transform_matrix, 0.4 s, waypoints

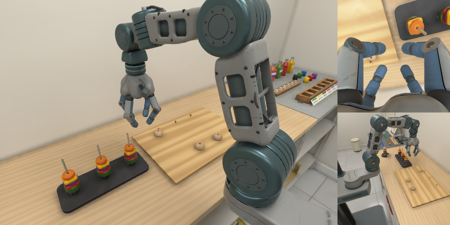R 606 80 164, 0 0 -100, 88 47 0, 48, tips 0 -33 157, 34 0 157, 0 34 157, -34 0 157. Base. Camera 115 343 516, 67 -53 -52, -62 -78 -1
matrix: -0.474 0.881 -0.002 0.606 0.881 0.474 0.004 0.080 0.004 0.000 -1.000 0.164; gripper: 0.048; thumb: 0.000 -0.033 0.157; index: 0.034 0.000 0.157; middle: 0.000 0.034 0.157; ring: -0.034 0.000 0.157
base: 0.000 0.000 0.000

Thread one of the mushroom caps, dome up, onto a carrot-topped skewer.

matrix: -0.079 0.997 0.004 0.651 0.997 0.079 0.003 -0.023 0.003 0.004 -1.000 0.056
